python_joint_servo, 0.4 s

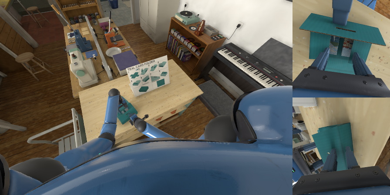R joints -48 -14 102 -21 -46 -60, 396 51 63, 64 33 -70, -63 -31 -71, 27. L joints -11 13 82 7 -104 40, 475 113 62, -16 -8 -98, -46 89 0, 66. Torso joints 787. Base. Camera 94 -15 876, 49 -11 -87, -21 -98 0
right.servo_j([-0.839, -0.251, 1.777, -0.364, -0.800, -1.044])
right.gripper.move(0.027)
left.servo_j([-0.193, 0.232, 1.438, 0.114, -1.812, 0.695])
left.gripper.move(0.066)
torso.move(0.787)
base.move(0.000, 0.000, 0.000)

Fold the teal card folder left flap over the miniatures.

right.servo_j([-0.827, -0.222, 1.711, -0.359, -0.773, -1.046])
left.servo_j([-0.192, 0.235, 1.434, 0.115, -1.812, 0.694])
